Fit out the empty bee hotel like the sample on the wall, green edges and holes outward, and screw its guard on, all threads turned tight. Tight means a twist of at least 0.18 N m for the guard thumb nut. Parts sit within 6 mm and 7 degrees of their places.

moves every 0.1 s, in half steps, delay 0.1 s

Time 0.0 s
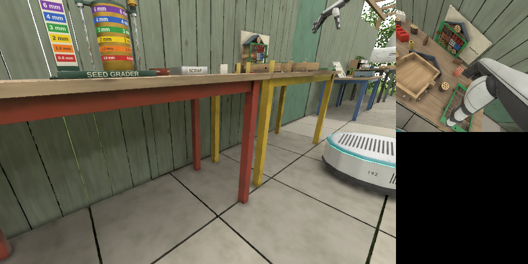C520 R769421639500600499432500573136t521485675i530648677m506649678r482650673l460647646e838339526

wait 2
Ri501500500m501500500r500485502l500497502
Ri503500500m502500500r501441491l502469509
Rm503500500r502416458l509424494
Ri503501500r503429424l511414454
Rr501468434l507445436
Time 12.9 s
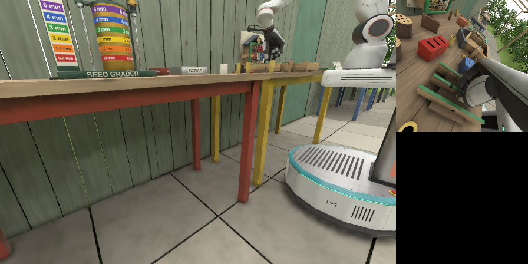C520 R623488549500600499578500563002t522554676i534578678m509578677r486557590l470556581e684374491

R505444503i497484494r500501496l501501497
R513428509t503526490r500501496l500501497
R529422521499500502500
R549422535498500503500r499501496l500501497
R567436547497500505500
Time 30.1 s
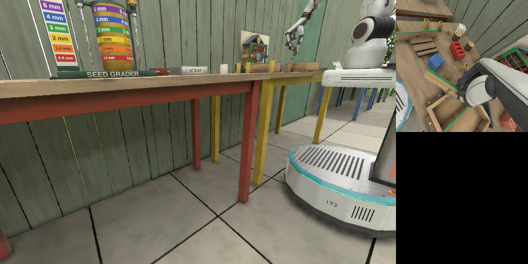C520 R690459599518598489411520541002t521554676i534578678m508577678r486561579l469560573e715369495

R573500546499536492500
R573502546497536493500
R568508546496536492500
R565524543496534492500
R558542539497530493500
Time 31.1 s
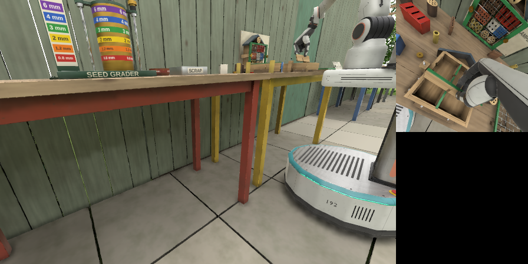C520 R717471616517595475442530576002t521554676i533578678m509577678r486561579l469560573e719374510

hold
hold
hold
R500500497
R498500496
hold
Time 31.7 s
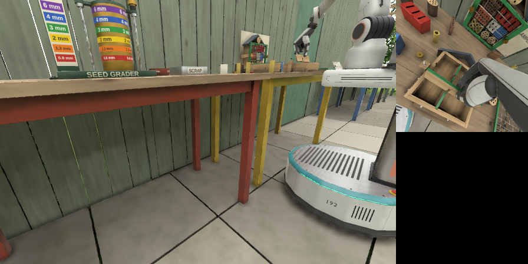C520 R717472615517595476442530575002t521554676i533578678m509577678r486561579l469560573e719374510

hold
hold
R500504500498498499500
R500510500500496497500
R501512498500496497500
R500508497
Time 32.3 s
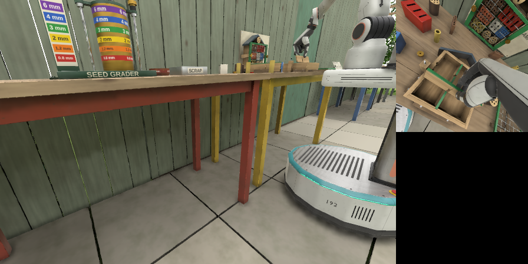C520 R716473615519595475441531574002t521554676i533578678m509577678r486561579l469560573e719374511

R498504499
R499502502
R498500503
R497498500502500501500
R503496492511500508500
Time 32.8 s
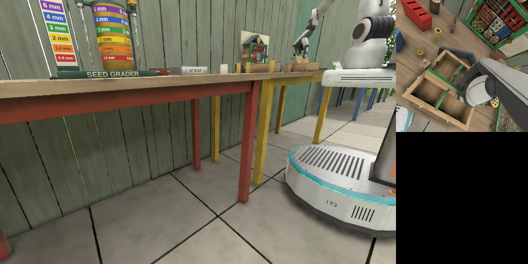C520 R716475616519595475440531574002t521554676i533578678m509577678r486561579l469560573e719374512

R510496485520500517500
R514496480525500520500
R514498480525500520500
R512500484521500515500
R511504488516502512500
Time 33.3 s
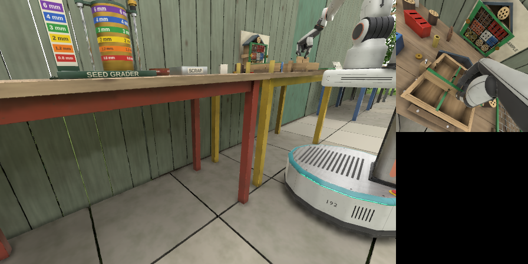C520 R718474613505600494437508578002t521554676i533578678m509577678r486561579l469560573e720371502

R506504492509502509500
R503504495
R500502497t502526490m498484491
hold
hold
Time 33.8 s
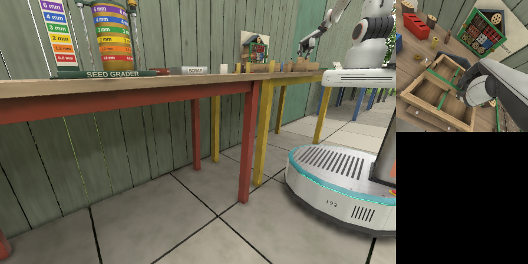C520 R719475613500600500438500578002t521554676i533578678m509577677r486561579l469560573e721370498

R500510500497500498500
R499522502493500495500
R499522502493500495500
R498516499
R500510497498500499500
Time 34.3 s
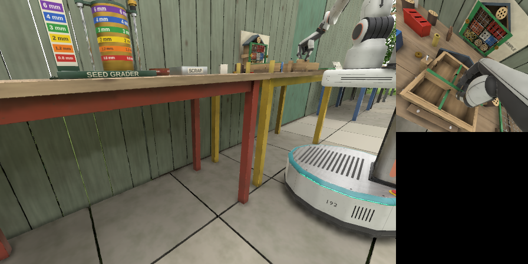C520 R719479613503600496438504578002t521554676i533578677m509577677r486561579l469560573e721371501

R500506497
R500502497502500501500
R500504497
R501500498502500501500
hold
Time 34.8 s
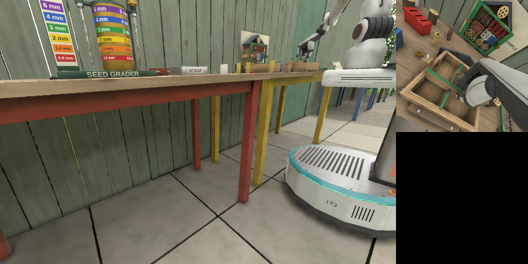C520 R719481613502600497438504578002t521554676i533577677m509577677r486561579l469560573e721371502

R500498497
hold
R500502497
R501514498503500502500
R501528498505500503500
R501528498
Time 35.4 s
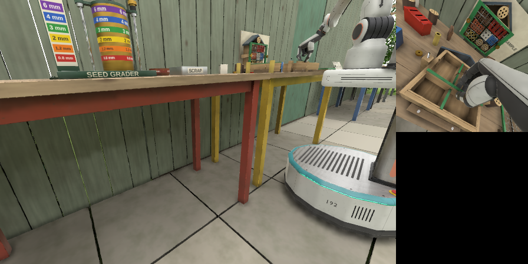C520 R719483613501600498438502578002t521554676i533577677m509577677r486561579l469560573e722371502

R501518498502500501500
R500508497
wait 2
Rt500514496i499493498m499492497
R501498498t501500500i500499500m500499500
R501496498t500499500i500501500m500501500
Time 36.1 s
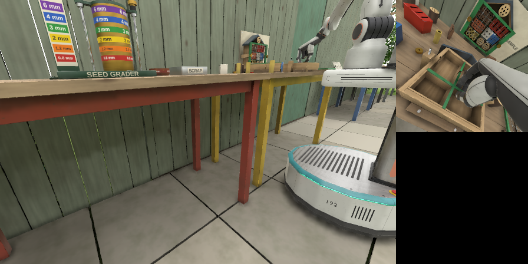C520 R719487613500600499437501578003t521553676i533578678m508577678r486561579l469560573e722371503

R501492498t500499499i500502499m500501499
R500474497t500499499i500502499m500502499
R500452497t500498500i500502500m500502500
R497428498t500491500i500508500m500510500r500498505l501497503
R489414492500496500500t500493501i500508501l500498504
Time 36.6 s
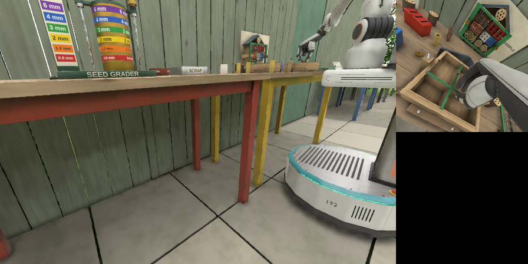C520 R719480612500600499437501578009t521551676i533581677m509581677r486561580l469560573e722371501

R460430474500484500500m500507500r500496506l501497508
R431454456500472500500r500498507l500499505
R413480446498464499500r500499506
R407492441497460500500r500500506l501500502
R407500441498460503500r500500503l501500502
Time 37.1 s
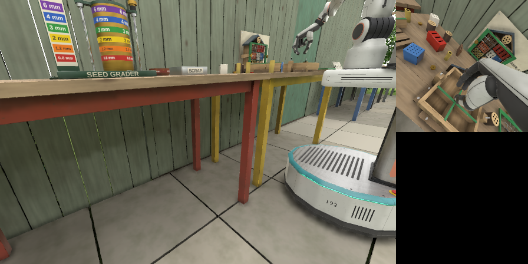C520 R706466604501600501424500565023t521544677i533589678m509589677r486557589l469556580e718368490

R407502441498460503500r500500503l501500502
R403502439499460502500l500500502
R403500439499460502500
R403500439498460503500l501499502
R406500443498462503500
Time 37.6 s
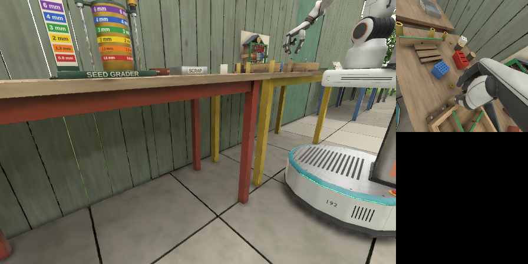C520 R678466587501600501405501530023t521544677i533589678m509589677r486557594l469556583e716368485

R403502439496460502500
R405502440496460502500
R407502441498462503500
R405500440498462503500
R403500439498460503500
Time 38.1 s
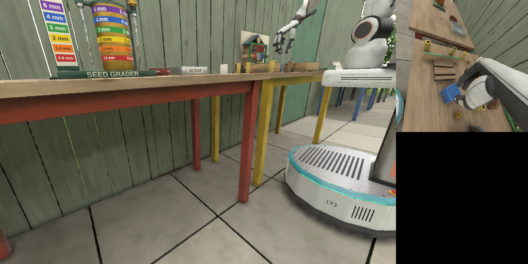C520 R653466572501600500400501494023t521544677i533589678m509589677r486557594l470555585e714368485

R405502440498460503500
R407502441498462503500
R405500440498460503500
R407502441498462503500
R408510443498462503500
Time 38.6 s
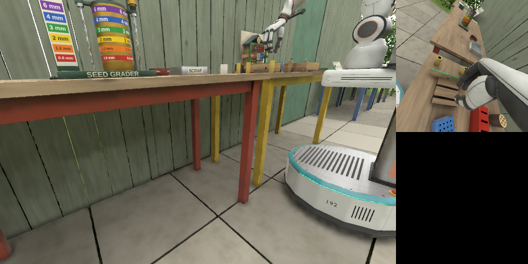C520 R630466558501600500408501462023t521544677i533589678m509589677r486557594l470555585e709369491

R419526448498466503500
R432542457498472503500
R456554472498482503500
R477556484498490503500
R495534494
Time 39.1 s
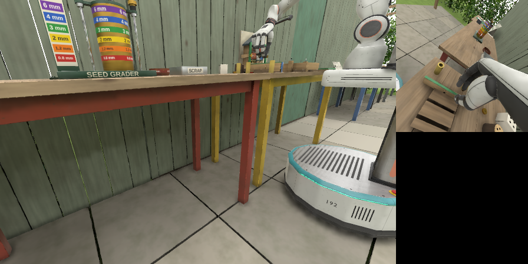C520 R610476545501600499422501437023t521544677i533589678m509589677r486557594l470555585e697372499

R500512497
hold
hold
hold
R503498500
R504498501
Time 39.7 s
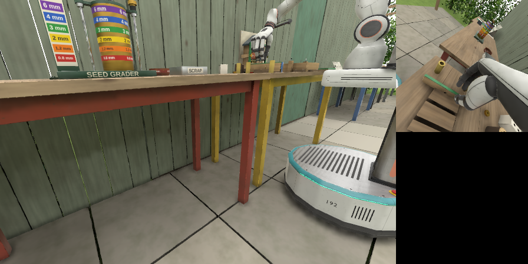C520 R610479545500600499423499437023t521544677i533589678m509589677r486557594l470555585e696373501

hold
hold
hold
R500518500
R500536500
R500542500
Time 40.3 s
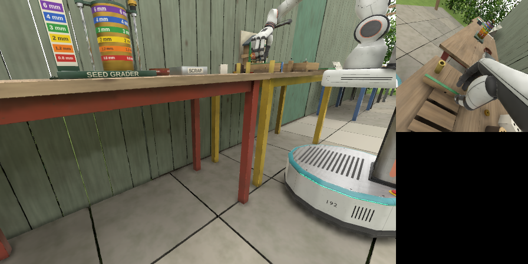C520 R610480545500600499423499437023t521544677i533589678m509589677r486557594l470555585e695373502

R500530500502500501500
R503518500
hold
R503498500
hold
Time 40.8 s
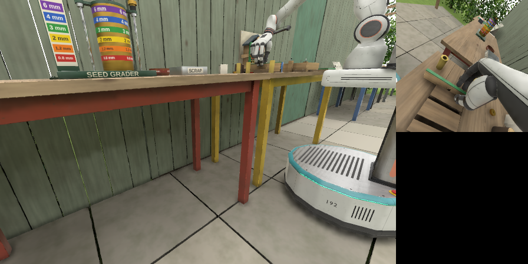C520 R610488545500600499423499437023t521544677i533589678m509589677r486557594l470555585e693375504

Rt500504500i500497500m500498501
Rt500506500i500494500m500496501
Rm500495500
Rt500505500i500494500m500494500
Rt500505500i500494500m500494500
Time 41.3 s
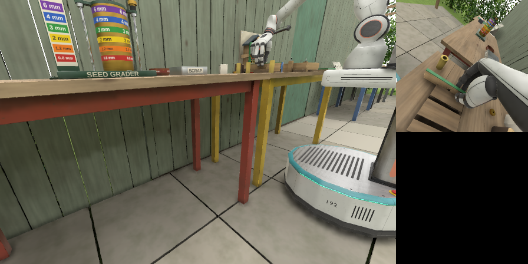C520 R610488545500600499423499437013t521550677i533583678m509585678r486557594l470555585e693374504

Rt500505500i500494500m500495500
Rt500505500i500494500m500494500
Rt500500499i500499499m500494499
Rt501507498i499495498m500497498
Rt502519493i498491496m500494496r500501497l500501497
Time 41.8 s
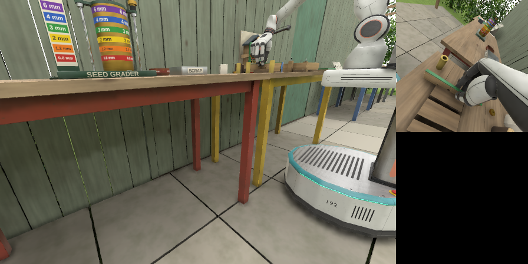C520 R610488545500600499422499437005t521551677i534578679m509578679r486557594l470555585e693374504

Rt503530489i497486495m499490494r500500496l501500496
Rt503532487i496484494m499487493r500500496l501501496
R501494498r500500496l501501496
R503476500t503530488r500500496l501501496
R503456502r500500496
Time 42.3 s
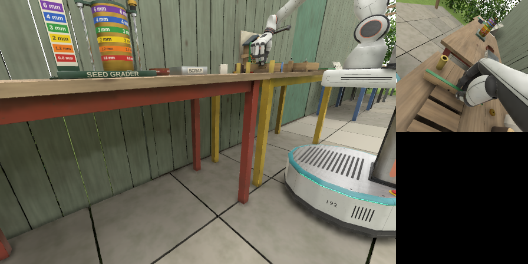C520 R610487545500600499422499437002t521555676i533578678m509578677r486557588l470557579e693374504

R508434506500504500500r500501496l500501497
R516424512501508498500r500501496l500501497
R535420527502516497500
R553426543502524497500r499501497l500501497
R565440553502530494500
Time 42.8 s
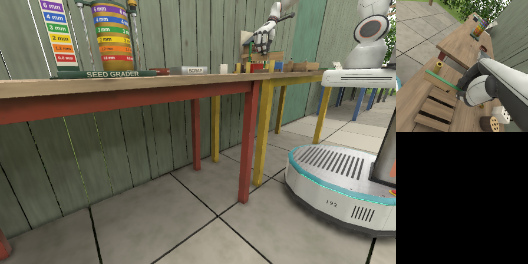C520 R615469550501600501417501444002t521555676i533577678m509578677r486558583l470558575e700371498

R572456561503534492500
R575470563503536492500r500502498l500501499
R577480564503536492500
R577488564501536491500
R576492566501536491500r499502499
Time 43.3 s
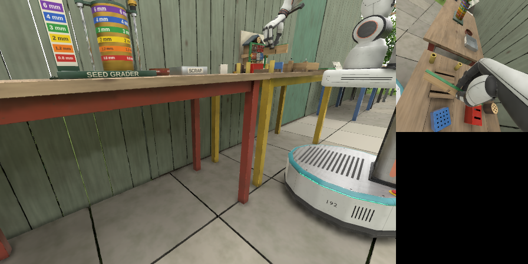C520 R635459566506600501404506473002t521555676i533577678m509578677r486560580l469560572e709369492

R576496566503536490500
R578498567503536490500
R576500566501536491500
R578502567501536491500
R578502567501536491500
